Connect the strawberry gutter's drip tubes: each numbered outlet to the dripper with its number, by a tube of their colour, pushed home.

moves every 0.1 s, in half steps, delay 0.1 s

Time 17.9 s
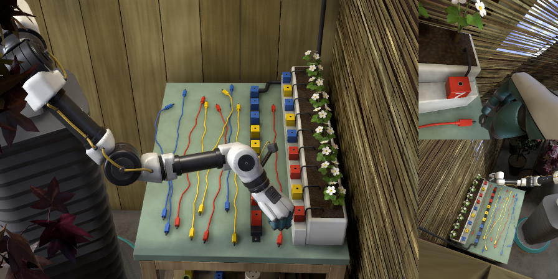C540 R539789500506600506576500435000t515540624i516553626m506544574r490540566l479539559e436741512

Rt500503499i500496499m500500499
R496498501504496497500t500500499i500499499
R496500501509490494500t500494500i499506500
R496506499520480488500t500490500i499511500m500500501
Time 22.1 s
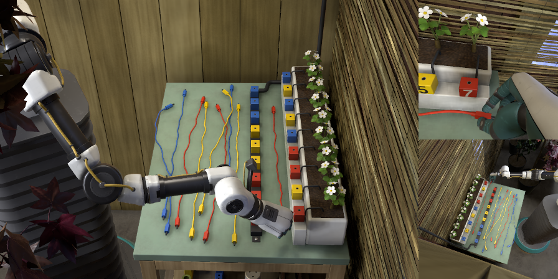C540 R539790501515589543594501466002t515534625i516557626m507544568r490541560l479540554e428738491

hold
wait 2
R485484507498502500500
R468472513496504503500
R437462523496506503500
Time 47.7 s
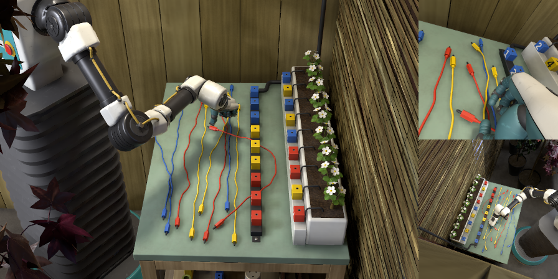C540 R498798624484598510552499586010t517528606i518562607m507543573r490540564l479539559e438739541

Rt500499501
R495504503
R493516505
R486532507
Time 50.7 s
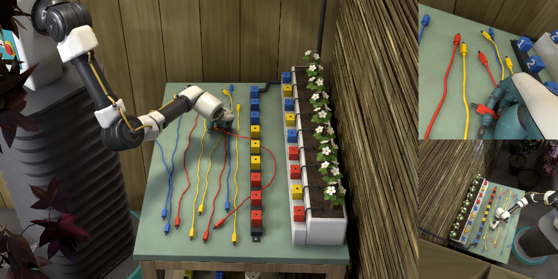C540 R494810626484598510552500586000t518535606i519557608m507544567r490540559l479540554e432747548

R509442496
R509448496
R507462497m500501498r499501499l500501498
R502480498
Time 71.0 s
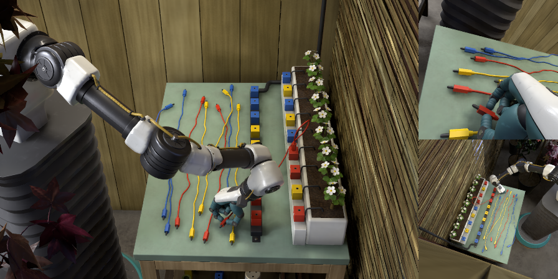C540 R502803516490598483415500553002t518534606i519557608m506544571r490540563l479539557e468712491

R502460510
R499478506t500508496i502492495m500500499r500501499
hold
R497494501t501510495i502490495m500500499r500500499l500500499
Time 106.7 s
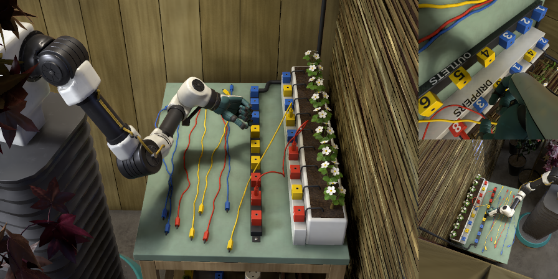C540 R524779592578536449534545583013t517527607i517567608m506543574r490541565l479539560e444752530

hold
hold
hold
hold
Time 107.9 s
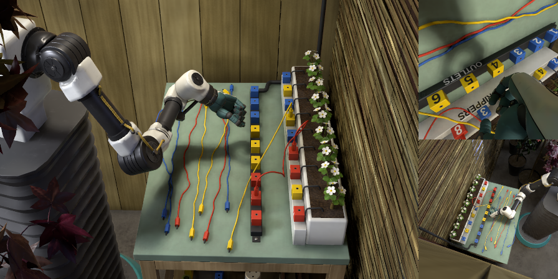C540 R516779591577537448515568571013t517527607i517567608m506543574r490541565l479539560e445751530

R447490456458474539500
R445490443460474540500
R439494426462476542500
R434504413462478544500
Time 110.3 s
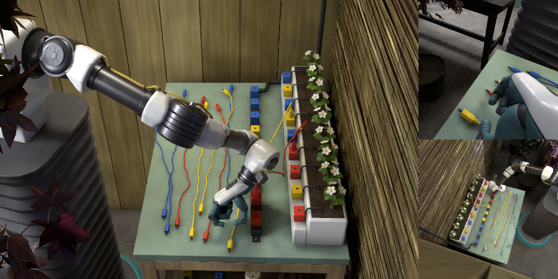C540 R505800506503590456400500494013t517527607i517567608m506543574r490541565l479539560e477704505

hold
hold
R498506492
R498518482
R498534467503500499500
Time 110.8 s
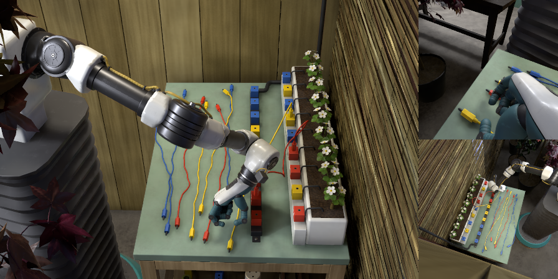C540 R505801505503590456400500494013t517527607i517567608m506543574r490541565l479539560e476707504

R499542463
R499542470
R497534486
R497522498
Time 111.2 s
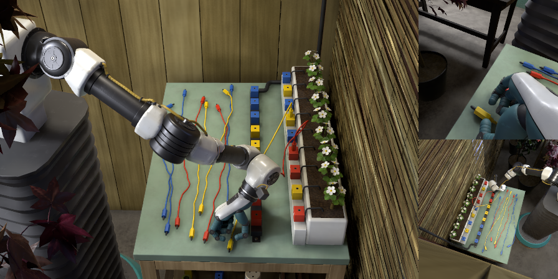C540 R505810499503590457400500494013t517527607i517567608m506543574r490541565l479539560e470719505

R496512502
R496504502
hold
hold
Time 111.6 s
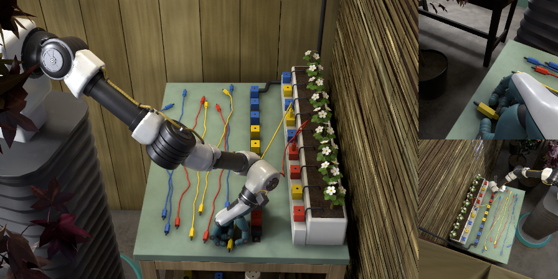C540 R505813499503590457400500493013t518527606i517567608m506543574r490541565l479539560e469721506

Rt500505500i501495500
hold
hold
Ri500496500
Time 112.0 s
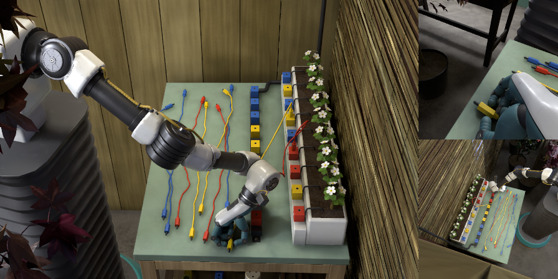C540 R505813499503590457400500493007t518531606i518562607m506543574r490541565l479539560e469721506

Ri500496501
Rt499502501i500496501
Ri500496500
Rt500507496i501493496m500500499r500500499l500500499
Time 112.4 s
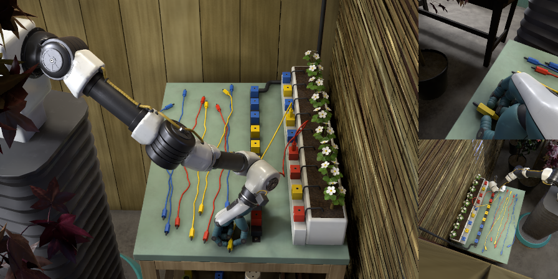C540 R505813499503590457400500493004t518532607i518559608m506543574r490541565l479539560e469721506

Rt501516491i503486491m500500497r500500497l501500497
Rt502522486i504481486m500500497
R496496502t502520489i504482488m500500497r500500497l501501497
R496492502t502521489i504480488m500500497r500500497
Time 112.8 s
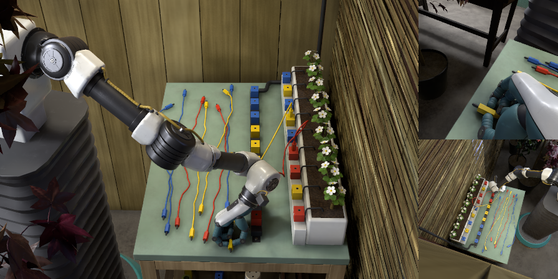C540 R505813499503590457400500493000t518535604i519558606m507543571r490541562l479539556e469721506

R496484502i504480487m500500497l500500498
R497472505t503520488m500500497r500500497l500500498
R498460513t503519488i504482487m500500497l500500498
R497446525t503515491i503485490m500500497r500501497l500501498
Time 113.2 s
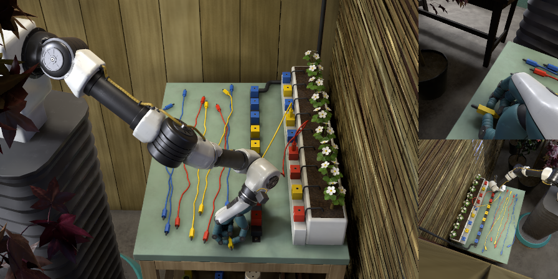C540 R505809499503590457400501493000t517535606i519557607m507543567r490541559l479540554e471716504

R496446531t502511494i502489493m500500497l500501498
R495454528t502510495i502490494m500500497r499501498l500501498
R495470518t503512493i503488492m500501498r499501498
Rt502509496i502491495l500501499
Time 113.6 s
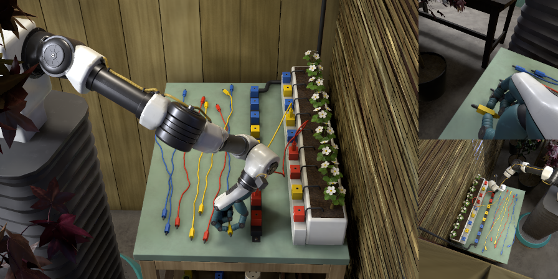C540 R505801504504590457400501493001t518535606i518557607m507544563r490542556l478541551e477704504

Rm500502499r500501499
hold
Rt501509495r500501500
hold
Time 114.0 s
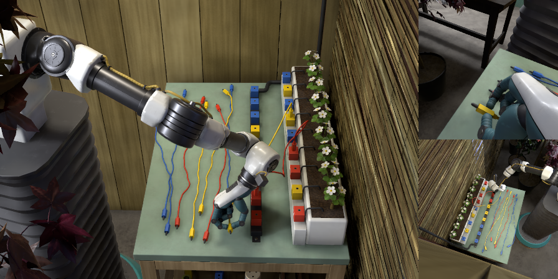C540 R505801504503590457400500494002t518535606i519557608m507545562r490543556l478542551e477703504

hold
R496494502
hold
R496492502
hold
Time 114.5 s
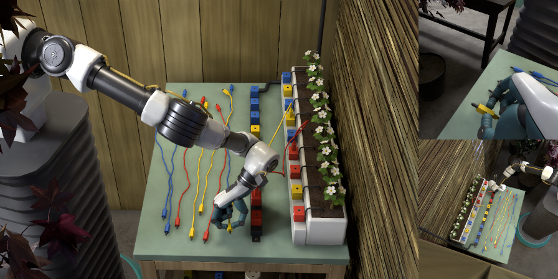C540 R505801505503590457400500494002t518535606i519557608m507546562r490543556l478542551e477703504

R497494501
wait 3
R496494502
R491494506498500499500
R479490517491504496500
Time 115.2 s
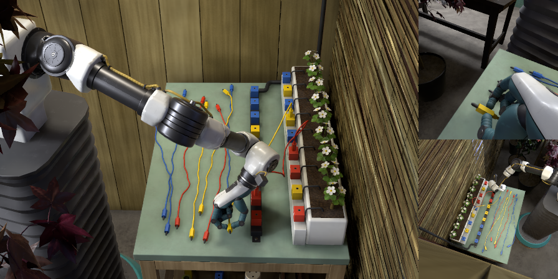C540 R505801505503590457400500494002t519535606i519557608m507546562r490543556l478542551e477702504

R460484530482508490500
R433478551470512480500
R413474566464514471500
R407472575464514461500
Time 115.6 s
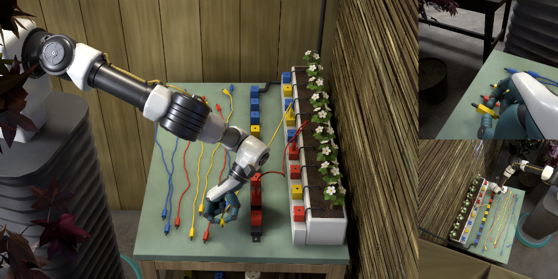C540 R495798511509582444400509498002t519535606i519557608m507546562r490543556l478542551e480696506

R417472579471514451500i501490494
R434474586483512444500i501491494
R449476591495510441500
R466478595508508440500
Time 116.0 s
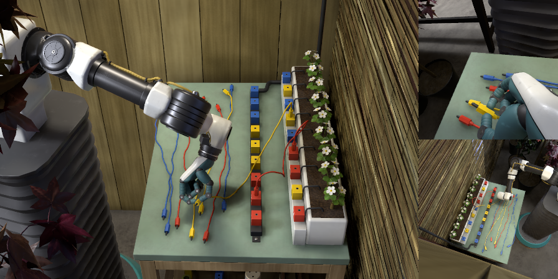C540 R481793527528565430409542502002t519535606i518557607m507546562r490543556l478542551e477703503

R479480595519508440500t501511495i502489494
R491478586525510442500t502513493i503487492
R502478579530512446500t502515491i503485490
R512478571534512448500t502518490i504483489
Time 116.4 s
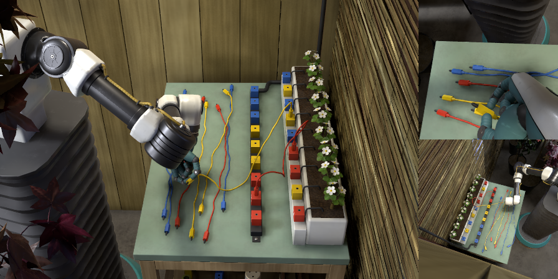C540 R478788545549558435433573516002t519535606i518557607m507546562r490543556l478542551e466721500

R522478564535512449500t502520488i504482487
R529476554535512449500t502521486i504480485
R536476547535514449500
R540474540535514449500
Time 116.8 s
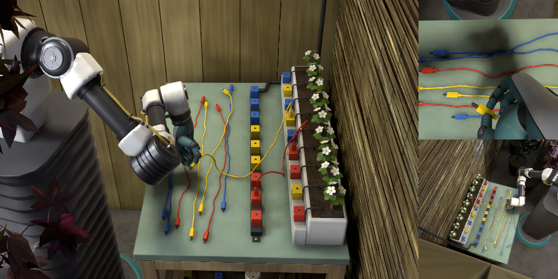C540 R484784557562554443464584540002t519535606i519557608m507546562r490543556l478542551e456731499

R547474535535514449500
R551474528536512447500
R556474521535512446500
R558476518535510446500
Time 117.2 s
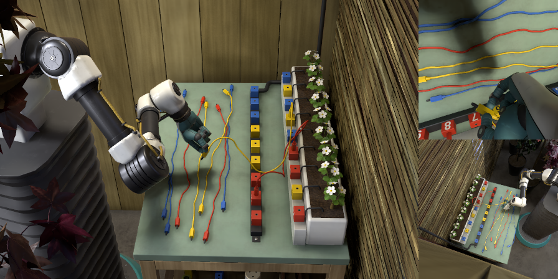C540 R494779563574544449498577563002t519535606i519557608m507546562r490543556l478542551e450735497

R559482516535508449500
R559492516538506451500
R561500518541502455500
R563514522547498460500
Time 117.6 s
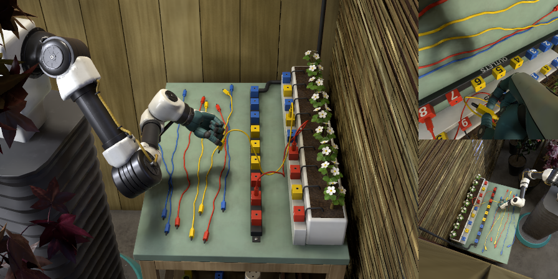C540 R506775566583530452526554580002t519535606i519557608m507546562r490543556l478542551e447736495

R566526524552492468500
R569540526554488479500
R569544523552486488500
R557540515542488495500
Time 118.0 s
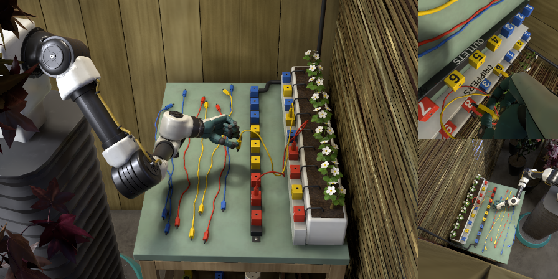C540 R519781572590528466530517594002t519535606i519557608m507546562r490543556l478542551e449734495

R542528507527490499500
R522512503512494501500t502520487
Rt502516491i503484489r500501499
Rt501512494i502488492m500500499l500501499
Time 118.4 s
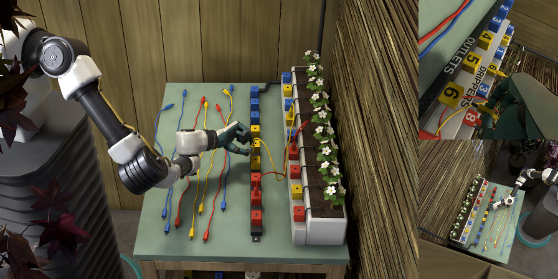C540 R526786573592532476525500597002t519535606i519557608m507546562r490543556l478542551e452732496

R500498500500500500500t501508496i502491494
Ri501490494
Rt501509495m500500501l500500501
hold
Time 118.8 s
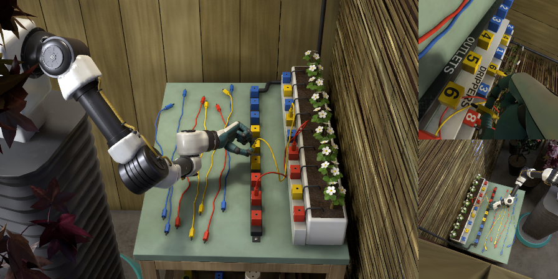C540 R527786573592532476525500597002t519535606i521557608m507545561r490544555l478543550e452732496

hold
hold
R501498503
hold
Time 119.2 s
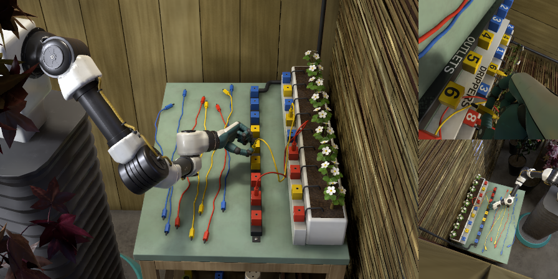C540 R527786573592532476525500597002t519535606i521557608m507546562r490544555l477543551e452732496

hold
R498498503
hold
hold
R505498503502500501500
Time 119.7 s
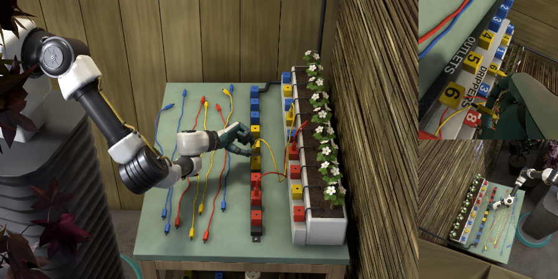C540 R527787573592532476525500597002t519535606i521557608m507546562r490544555l477543551e452732496

R513502502505500503500
R518508502507500505500
R515516503506500502500
R509518504503500502500t502509496r500499501l501499500
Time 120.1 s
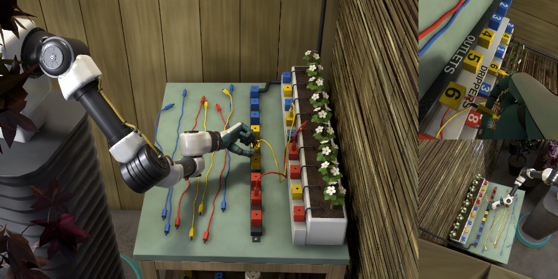C540 R530788573591535477525498597002t519535606i521557608m507546562r490544555l477543551e453733497

R503518502
R499512504
R497510501
hold
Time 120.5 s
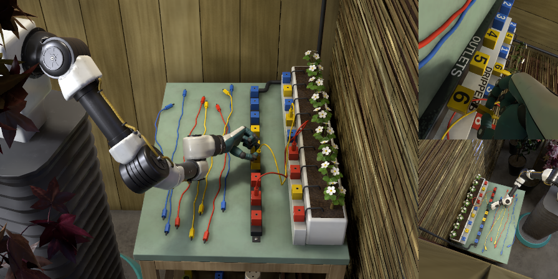C540 R530792574591535477525497597002t519535606i521557608m507546562r490543556l478542551e452735499

R497502501i500490493
R496502502500500500500t503512494i501488492
R492502504t503515492i502486490
R491502506t503517490i503485489
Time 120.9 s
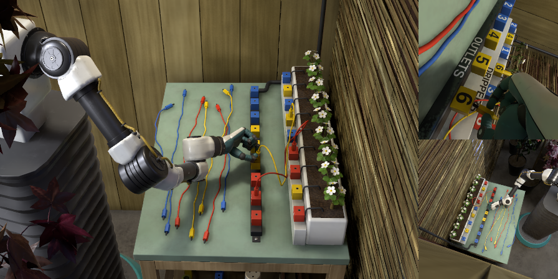C540 R530792573591535478525497597002t519534606i518557607m507546562r490543556l478542551e451735499

R488502506t503519489i504483488
R491502506t504521487i505481486
Ri504481485
Rt505522486
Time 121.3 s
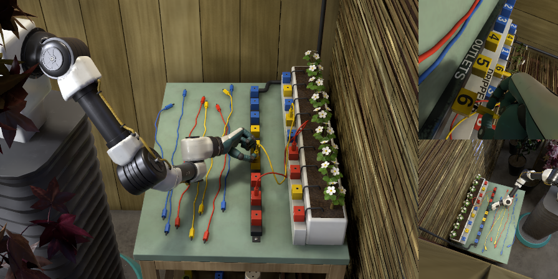C540 R529793574591535477525497597002t518535606i518557608m507546562r490543556l478542551e450736499

hold
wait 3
R495500504
R495504504500500500500
R494510505498500499500
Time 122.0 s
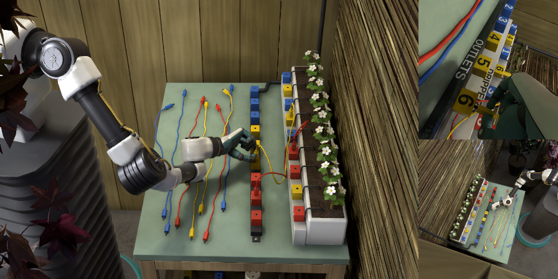C540 R529793574591534477525497597002t518535606i518557608m507546562r490543556l478542551e450736499

R492516504497500498500
R493520503497500498500
R497522501496500499500
R497520501496500499500
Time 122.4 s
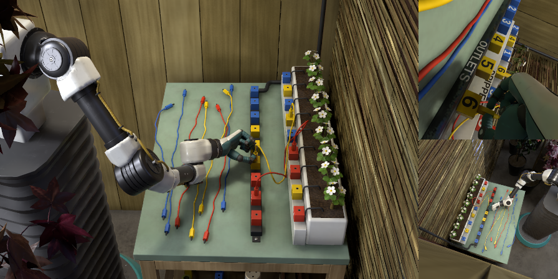C540 R529795574592531477525498597002t517535606i518557608m507546562r490543556l478542551e449739501

R496520499t503521485i505480485
hold
hold
hold
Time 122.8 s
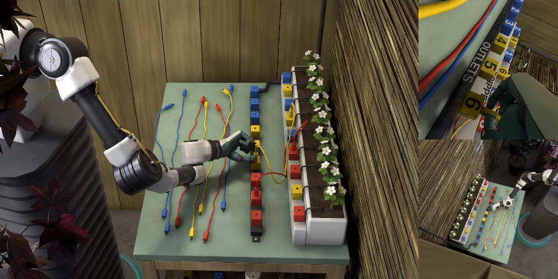C540 R529796574592531476525499597001t514535606i518557608m507546562r490543556l478542551e448739501

hold
R497508501t503511494i502489493
R497504501t500499500i500499500
R496500502t500497500i500502500
R495494504t501495501i500504500
R483482507t501491501i499510499m500499503r500499502l500499501
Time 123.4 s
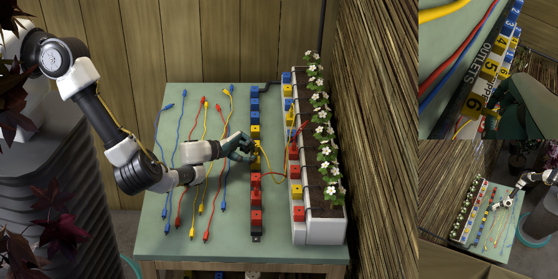C540 R528796574592532476525500597004t513533606i518559608m507546562r490543556l478542551e448739501

R467474509t502494501i499508499m500498507r500497503l501497503
R452468513505502503500t502498500i499504500m500498507r500498506l501498505
R448464515510506510500t503501500m500499507r500499504
R452460520520512521500m500500505l500500502
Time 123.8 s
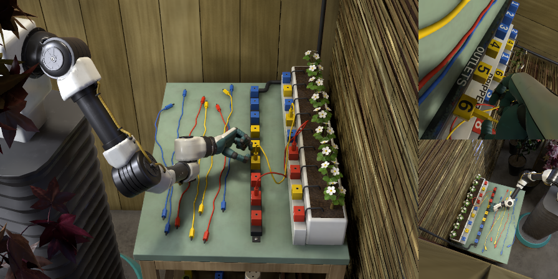C540 R522792576591534476526498597013t516527607i517567608m507543570r490540561l479539555e445739498

R460462523526518533500t501500500r500500502l500500502
R465468529533520540500
R465476534535520541500r500500502
R467484538536522539500r500500502l501500502
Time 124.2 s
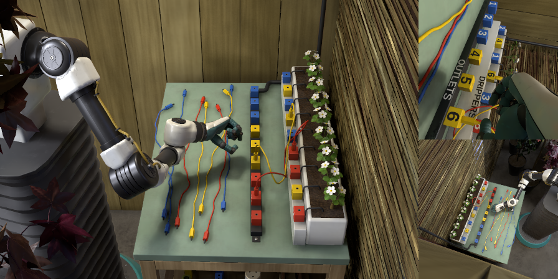C540 R513786580578558475539487591013t517527607i517567608m507543574r490540563l478539557e446738497

R469490544537522542500r500500502
R473496547535522541500r500500502l500500502
R477502545533520537500m500500501l500500501
R482504534526516530500
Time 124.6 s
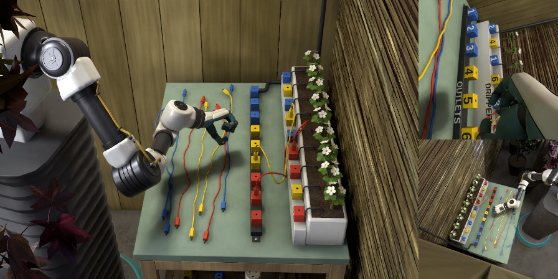C540 R507786589554582483557479580013t517527607i517567608m507543574r490540566l479539559e447740501

R489504524518510520500
R494500513509506511500
hold
hold
